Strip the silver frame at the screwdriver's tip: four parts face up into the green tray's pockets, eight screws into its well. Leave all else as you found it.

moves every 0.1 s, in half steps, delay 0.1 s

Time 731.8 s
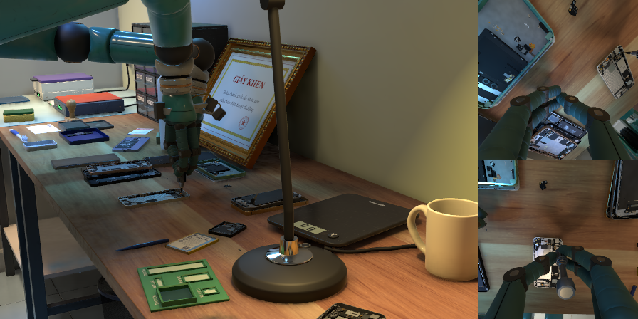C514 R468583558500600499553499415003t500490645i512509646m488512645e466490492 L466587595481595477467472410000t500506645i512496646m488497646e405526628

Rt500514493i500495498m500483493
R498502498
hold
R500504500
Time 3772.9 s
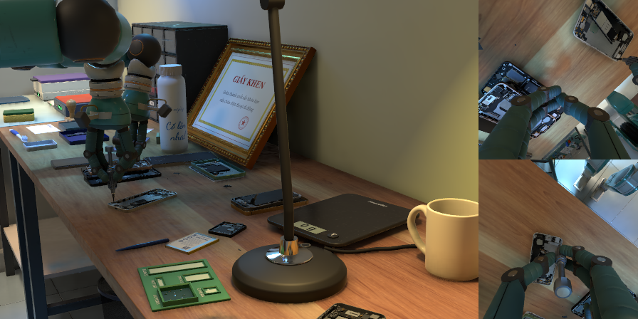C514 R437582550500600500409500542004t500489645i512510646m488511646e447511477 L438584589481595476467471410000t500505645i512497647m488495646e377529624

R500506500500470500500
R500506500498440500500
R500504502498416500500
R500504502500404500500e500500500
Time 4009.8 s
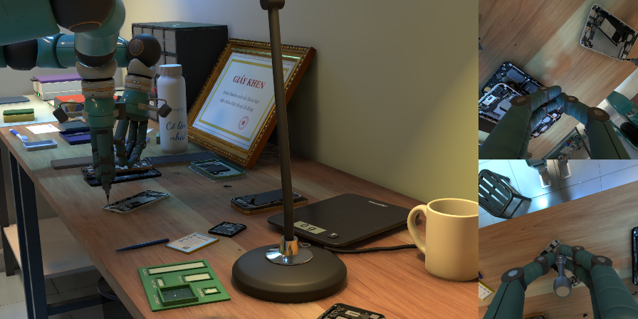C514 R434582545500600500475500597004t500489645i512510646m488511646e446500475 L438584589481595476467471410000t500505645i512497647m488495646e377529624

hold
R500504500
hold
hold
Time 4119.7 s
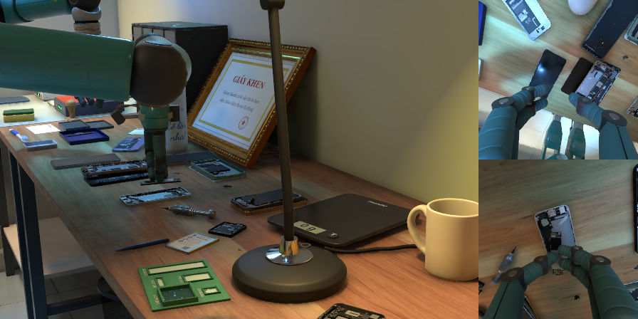C514 R457586560500600500476500597001t500490644i512508646m488508645e469528486 L414558630500600500573500432032t500525645i512476646m488476647e349508666

R505474471
R509478446
R512492423500498500500
R514500413
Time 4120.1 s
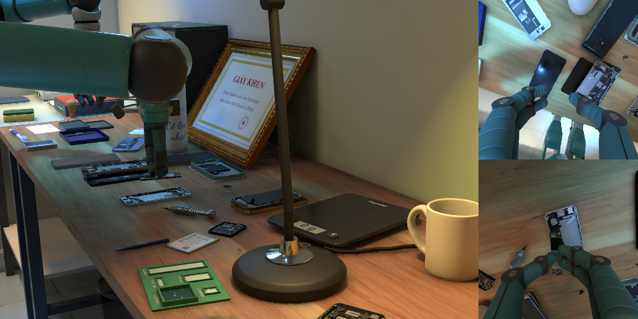C514 R459582551500600500476500597001t500490644i512508646m488508645e469525475 L414558630500600500573500432032t500525645i512476646m488476647e349508666

R516500412
R514500413
R514500415e479474412
R514500413498498500500
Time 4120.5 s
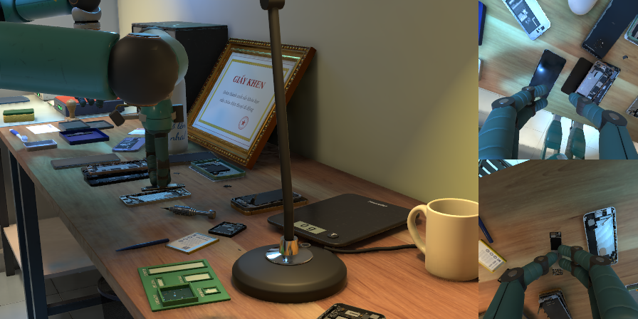C514 R462582533500600501475500597001t500490644i512508646m488508645e466522455 L414558630500600500573500432032t500525645i512476646m488476647e349508666

R516500412
R516502414
R516500412
R514500413
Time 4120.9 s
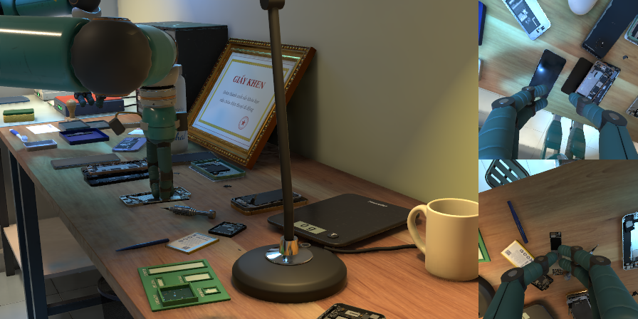C514 R465582514500600500474500597001t500490644i512508646m488508645e458515438 L414558630500600500573500432032t500525645i512476646m488476647e349508666

R514500413500498500500
R514500415
R516500414
R516500412
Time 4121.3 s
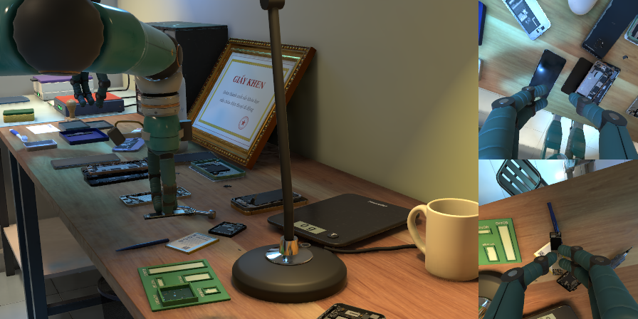C514 R468582497500600500473500596001t500490644i512508646m488508645e450508427 L414558630500600500573500432032t500525645i512476646m488476647e349508666

R514500413
R513500421
R511504433500498500500
R507514458
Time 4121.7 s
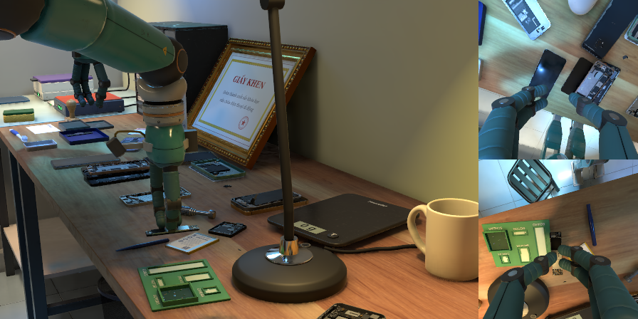C514 R471582478500600500473500596001t500490644i512508646m488508645e436496417 L414558630500600500573500432032t500525645i512476646m488476647e349508666

R503524481
R501518496
hold
R500500502
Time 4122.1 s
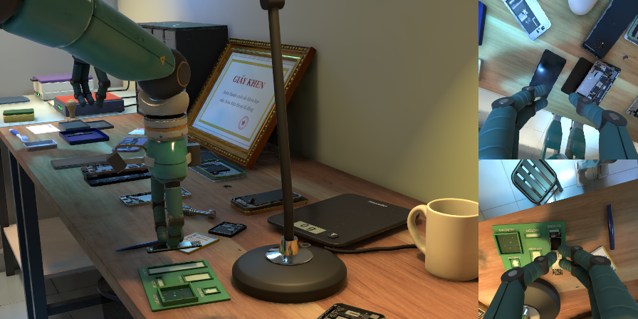C514 R472586474500600500472500596001t500490644i512508646m488508645e435496417 L414558630500600500573500432032t500525645i512476646m488476647e349508666

hold
hold
hold
R502512498
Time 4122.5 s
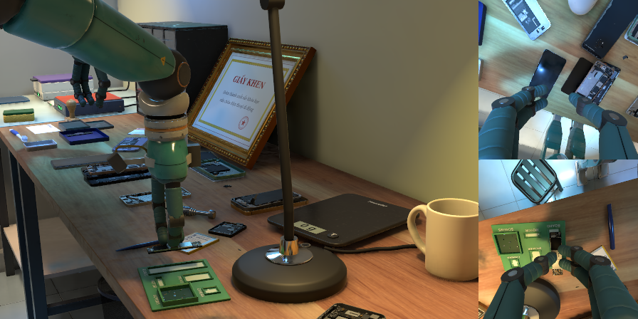C514 R472586474500600500472500596001t500490644i512508646m488508645e436496417 L414558630500600500573500432032t500525645i512476646m488476647e349508666

R503524495
R503526493
R503520495
R500516498
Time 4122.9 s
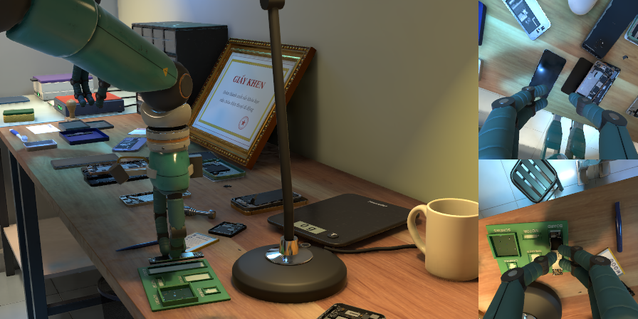C514 R472590473500600500472500596001t500490644i512508646m488508645e437498417 L414558630500600500573500432032t500525645i512476646m488476647e349508666

R500512500
R500506500
hold
hold
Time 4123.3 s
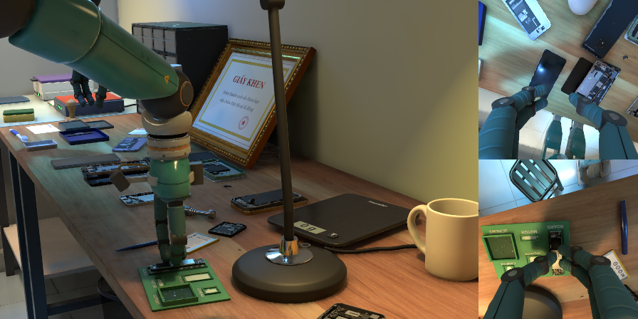C514 R472592473500600500472500596001t500490644i512508646m488508645e437499417 L414558630500600500573500432032t500525645i512476646m488476647e349508666

R500502500
R500504500
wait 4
R500502500
hold
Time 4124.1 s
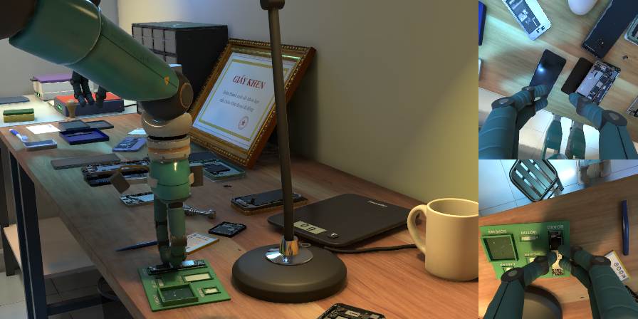C514 R472592473500600500472500596001t500490644i512508646m488508645e437499417 L414558630500600500573500432032t500525645i512476646m488476647e349508666

hold
hold
R500502500
hold
hold
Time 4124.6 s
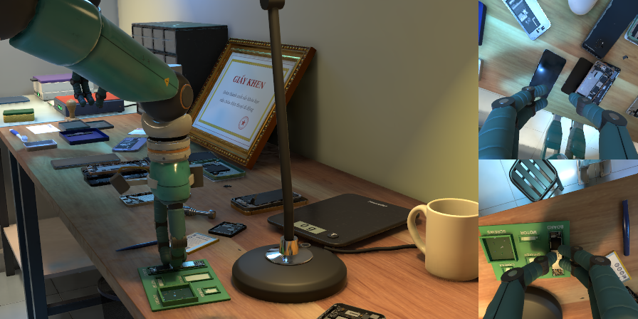C514 R472593473500600500472500596001t500490644i512508646m488508645e438499417 L414558630500600500573500432032t500525645i512476646m488476647e349508666

hold
R500502500
hold
hold
hold
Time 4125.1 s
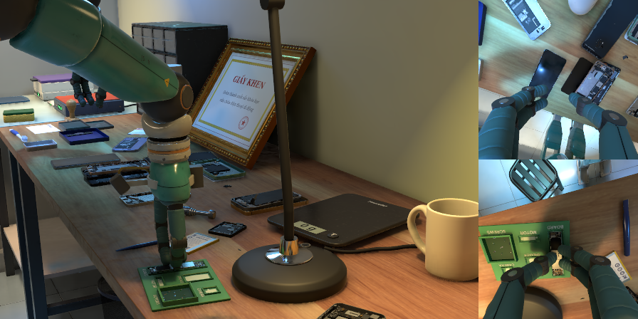C514 R472593473500600500472500596001t500490644i512508646m488508645e438499417 L414558630500600500573500432032t500525645i512476646m488476647e349508666

Rt500501500i500501500m500501500
Rt500496501i500505501m500505501
Rt500494501i500508501m500508501
Rt500493501i500508501
Rt500493502m500506501
Ri500506501m500505501
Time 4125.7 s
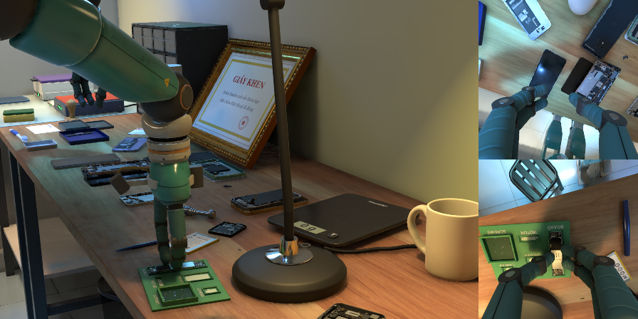C514 R472593473500600500472500596014t500484645i512514646m488514646e438499417 L414558630500600500573500432032t500525645i512476646m488476647e349508666

Rt500499501i500502501
Rt500501500m500501500
Ri500499500m500499500
Rm500499500
hold
R500498500
R500488500t500500499
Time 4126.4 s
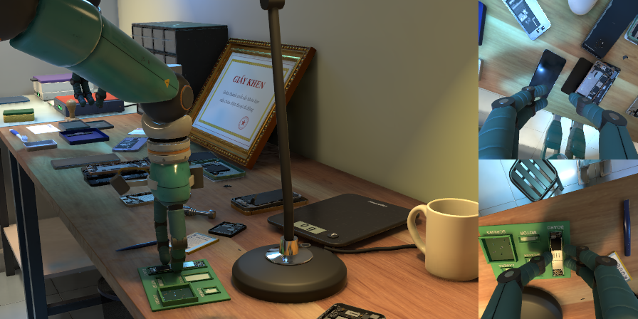C514 R472593473500600500472500596016t500483646i512516647m488516647e438499417 L414558630500600500573500432032t500525645i512476646m488476647e349508666

R502476502
R511458504
R519446505
R521442507t500500501
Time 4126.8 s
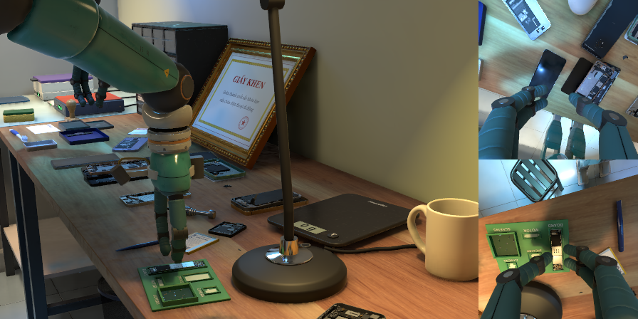C514 R473588473500600500473500596016t500483645i512516647m488516647e437497417 L414558630500600500573500432032t500525645i512476646m488476647e349508666

R519450505
R511470504
R504490501
hold
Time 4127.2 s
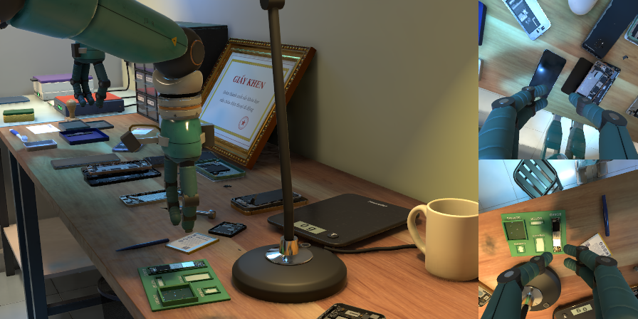C514 R477578474500600500472500596016t500483646i512516647m488516647e436495417 L414558630500600500573500432032t500525645i512476646m488476647e349508666

hold
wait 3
R500502500
hold
hold
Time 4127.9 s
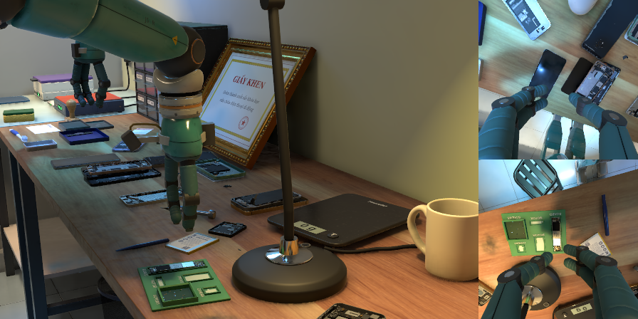C514 R477578474500600500472500596016t500483646i512516647m488516647e436496417 L414558630500600500573500432032t500525645i512476646m488476647e349508666

hold
R492500528500492500500t500506500i500495500m500495500
R483500559500484500500
R473500585500478500500t500506500i500495500m500495500e548538531
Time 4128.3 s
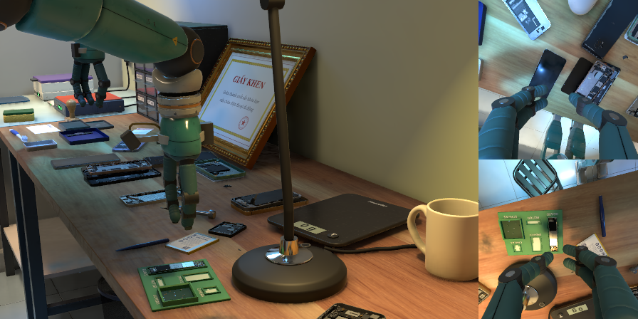C514 R475578480500600500467500594009t500487646i512513647m488513647e439499419 L414558630500600500573500432032t500525645i512476646m488476647e349508666

R470500600500474500500t500506500i500495500m500495500
R469500606500470500500t500506500i500495500m500495500
R469502604500470500500i500495500m500495500
R468502603500472500500t500502499i500499499m500499499
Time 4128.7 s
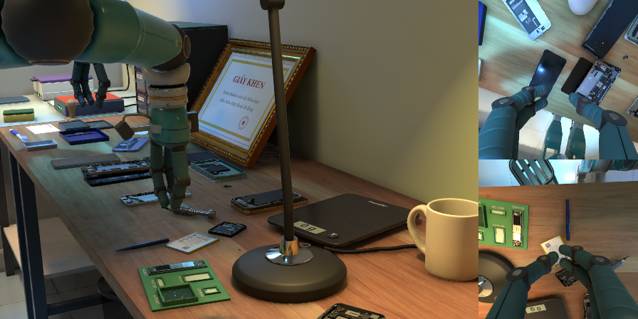C514 R470578499500600500451500587000t500493646i512508647m488508647e449506426 L414558630500600500573500432032t500525645i512476646m488476647e349508666

R470504598500476500500t500505498i500496499m500496499
R474504587500484500500t500506497i500496498m500496498e545534576
R478504577500492500500e536526571
R479506570t500502499i500498499m500498499e530526570
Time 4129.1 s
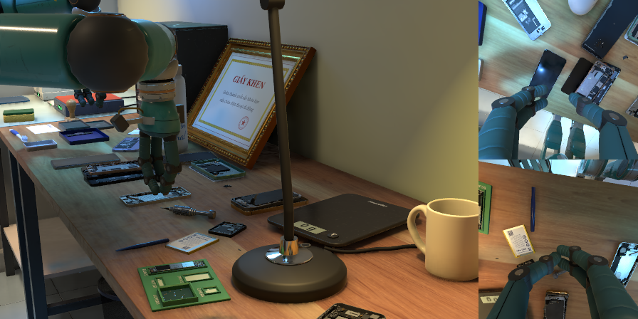C514 R464579519500600499438501579000t500496645i512506646m488505646e461517443 L414558630500600500573500432032t500525645i512476646m488476647e349508666

R477508569m500499500e525528569
R479506568e522522569
R479508570e518522572
R479508570e514518573
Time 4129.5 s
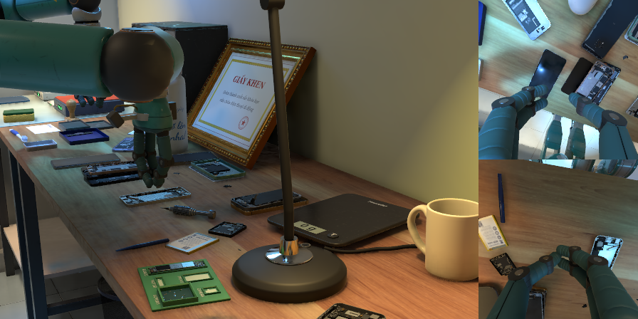C514 R459581536500600499438501578000t500496645i512505646m488506646e467523462 L414558630500600500573500432032t500525645i512476646m488476647e349508666

R479508570
R479508568
R478508566
R481508560
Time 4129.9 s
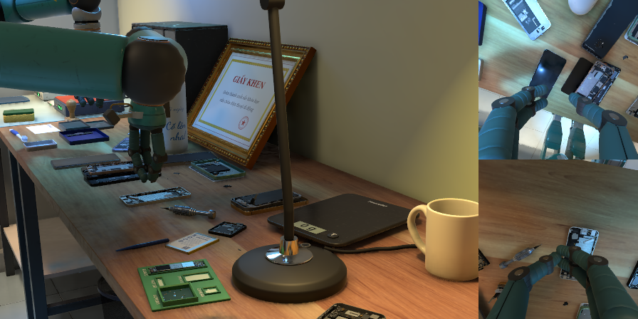C514 R454582550500600500438500578000t500496645i512505646m488506646e469527478 L414558630500600500573500432032t500525645i512476646m488476647e349508666

R486506549
R492502526
R497500509
hold
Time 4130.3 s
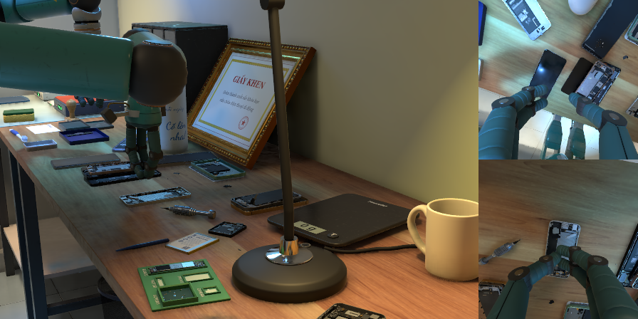C514 R452583557500600500438500578000t500496645i512505646m488506646e469528485 L414558630500600500573500432032t500525645i512476646m488476647e349508666

hold
R490512491
R481522481
R478528477
R479526481
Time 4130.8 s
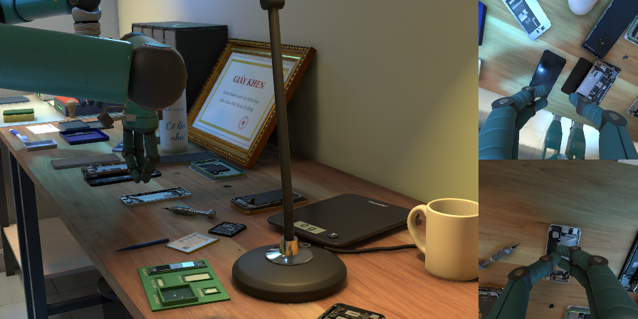C514 R450586555500600500438500578000t500496645i512505646m488506646e468530482 L414558630500600500573500432032t500525645i512476646m488476647e349508666

R484524486
R490522491500498500500
R497520494
R500518498
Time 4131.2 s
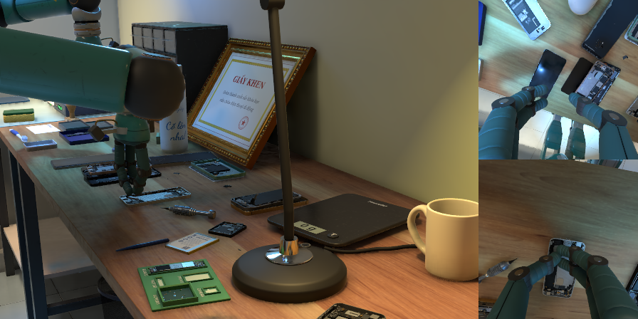C514 R447591552500600500437500578000t500496645i512505646m488506646e468533480 L414558630500600500573500432032t500525645i512476646m488476647e349508666

hold
hold
R500500500
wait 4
R500502500
hold
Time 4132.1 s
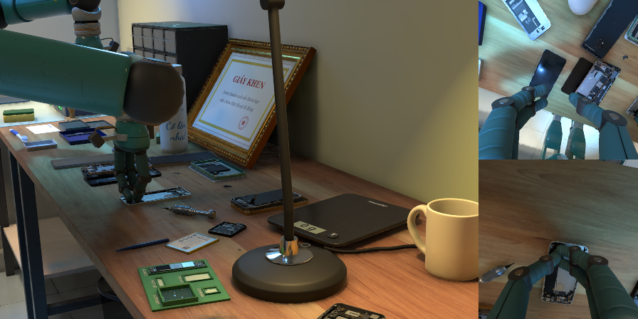C514 R447593552500600500437500578000t500496645i512505646m488506646e468534480 L414558630500600500573500432032t500525645i512476646m488476647e349508666

hold
R500502500t500504498i500497499m500497499
hold
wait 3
R505502503500502500500
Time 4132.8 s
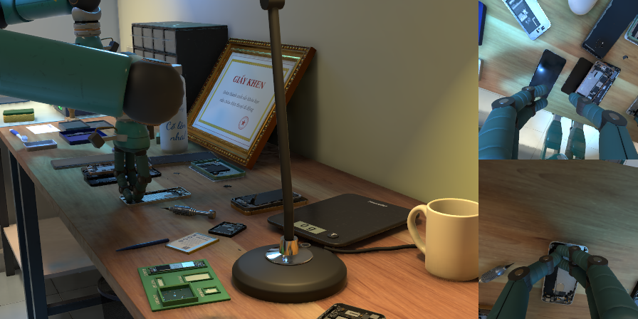C514 R447593552500600500437500578000t500496644i512505646m488505646e468534480 L414558630500600500573500432032t500525645i512476646m488476647e349508666

R507500507500504500500
R510500509498506500500
R510500511500506500500
R510500511500504500500
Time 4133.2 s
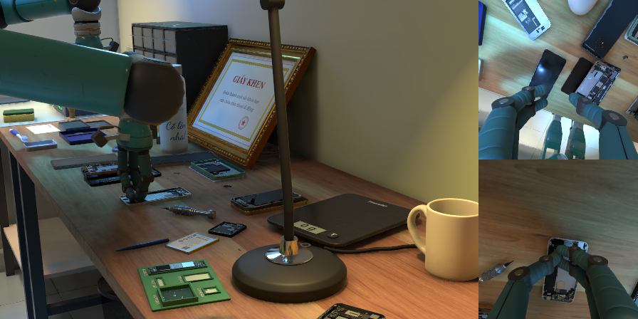C514 R448593554500600500440500580000t500496644i512505646m488505646e468534482 L414558630500600500573500432032t500525645i512476646m488476647e349508666

R510502509500504500500
R510502509500504500500
R510500509500506500500
R510500509
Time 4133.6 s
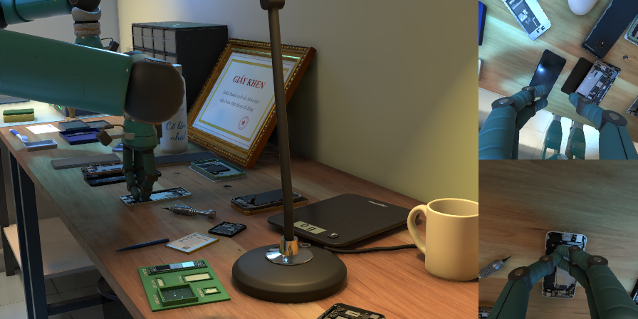C514 R450593555500600500442500581000t500496644i512505646m488505646e468534483 L414558630500600500573500432032t500525645i512476646m488476647e349508666

R510502509500504500500
R510502509500504500500
R510502509500506500500
R508502509
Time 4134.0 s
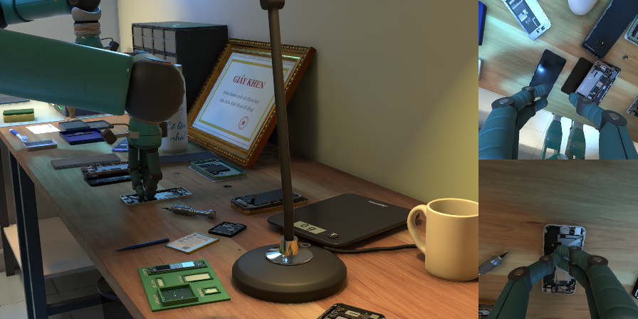C514 R452593557500600500446500584000t500496644i512505646m488505646e467534485 L414558630500600500573500432032t500525645i512476646m488476647e349508666

R510502509500504500500
R509502507500506500500
R509502507
R510500509500504500500
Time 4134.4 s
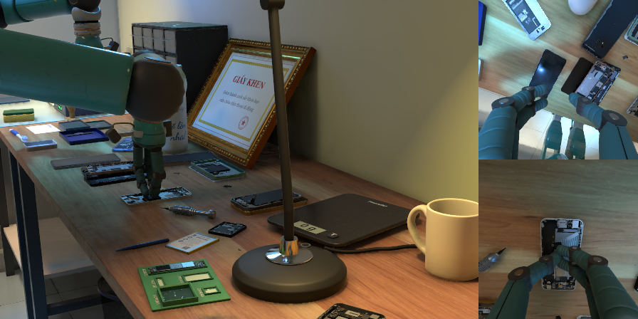C514 R454593559500600500448500586000t500496644i512505646m488505646e467534486 L414558630500600500573500432032t500525645i512476646m488476647e349508666

R508500509500504500500
hold
hold
R502502500
hold
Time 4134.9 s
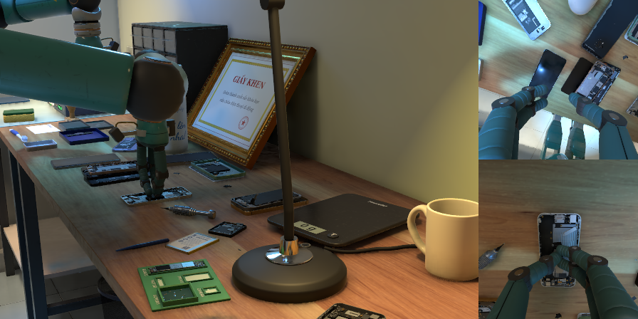C514 R455593560500600500450500586000t500496644i512505646m488505646e467534487 L414558630500600500573500432032t500525645i512476646m488476647e349508666

R500494500
R502482500502500500500
R509470505
R520464511
R527464516
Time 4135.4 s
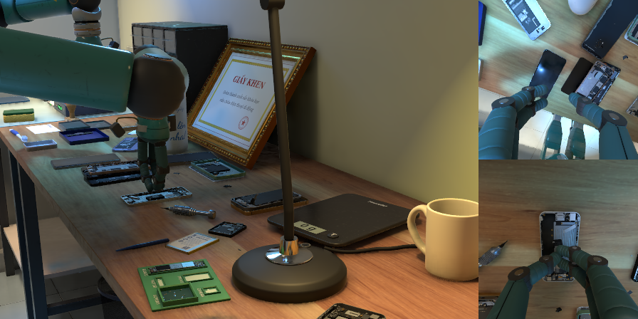C514 R456590561500600500450500587000t500496644i512505646m488505646e468532487 L414558630500600500573500432032t500525645i512476646m488476647e349508666

R527468516
R520476513
R509488507
R502496502t500502500i500499500m500499500
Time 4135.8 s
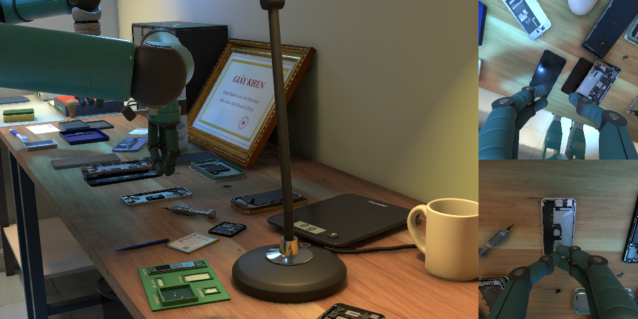C514 R462583564500600500450500587000t500496644i512505646m488505646e468528490 L414558630500600500573500432032t500525645i512476646m488476647e349508666

R500500500
hold
R495506497t500501499m500499499
R484516490500498500500t500497500i500502500m500502500
R475526486500496500500t500491500i500506500m500507500
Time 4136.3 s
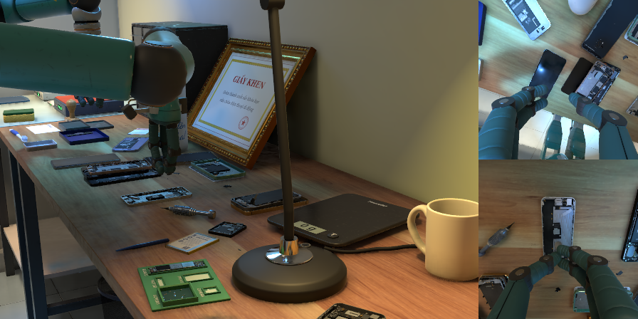C514 R461584563500600500450500586000t500496645i512506646m488506646e468528489 L414558630500600500573500432032t500525645i512476646m488476647e349508666

R473528484500494500500t500489500i500508500m500508500
R475528484m500507500
R484526488500498500500
R493524495
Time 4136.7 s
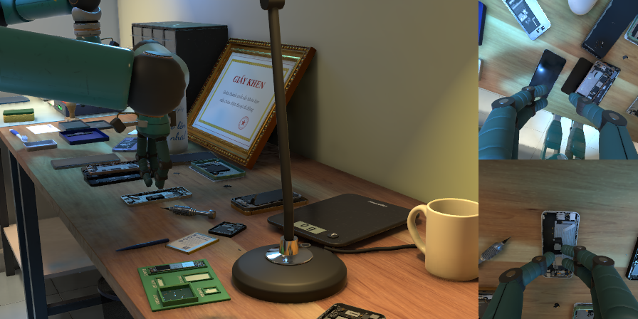C514 R455590560500600501447500585011t500485645i512513646m488514646e468533486 L414558630500600500573500432032t500525645i512476646m488476647e349508666

R498522498
R500516500
R500508500
hold
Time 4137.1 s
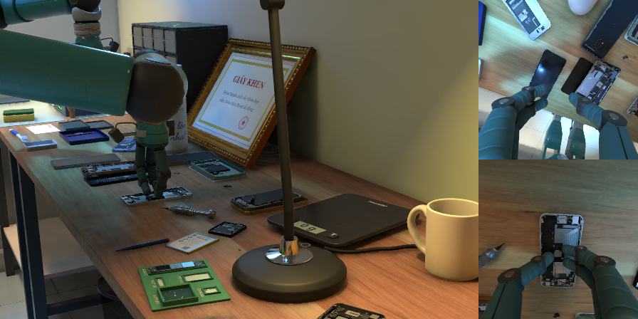C514 R455593560500600501447500585012t500485645i512514646m488514646e467534486 L414558630500600500573500432032t500525645i512476646m488476647e349508666

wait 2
R500502500
hold
R500502500
R500502500
hold
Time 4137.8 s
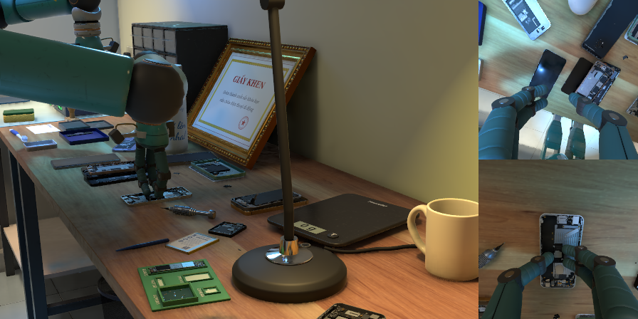C514 R455594560500600501447500585012t500485645i512514646m488514646e467535486 L414558630500600500573500432032t500525645i512476646m488476647e349508666

R500502500
R500502500
R500502500
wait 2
Rt500504500i500496500m500496500
R500502500
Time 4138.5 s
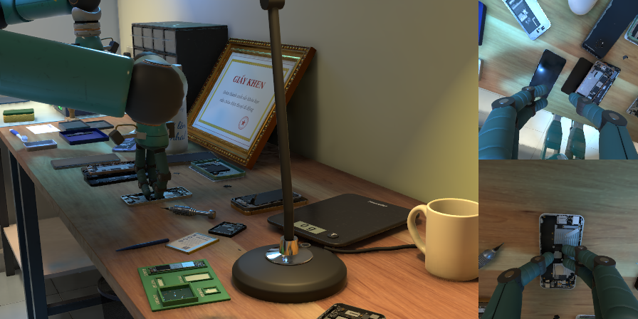C514 R455594560500600501447499585012t500485645i512514646m488514646e467535486 L414558630500600500573500432032t500525645i512476646m488476647e349508666

Ri500501500m500496500
Rt500501500i500499500m500499500
R500502500t500503499i500497499m500498499
Rt500505498i500495498m500497498
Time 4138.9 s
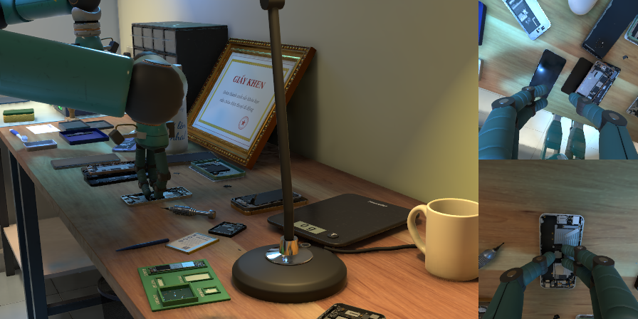C514 R455594560500600501447500585009t500486646i512513647m488512647e467535486 L414558630500600500573500432032t500525645i512476646m488476647e349508666

Ri500495498m500496498
R500500500t500505498
Ri500496499
R500502500
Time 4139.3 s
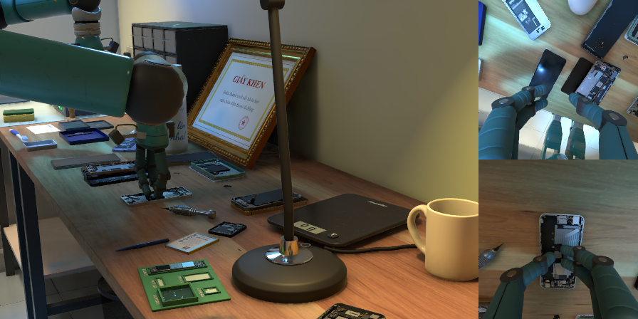C514 R455594560500600501447500585005t500488645i512510646m488510645e467535486 L414558630500600500573500432032t500525645i512476646m488476647e349508666

hold
R500502500
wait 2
R500500500
hold
R500502500
hold
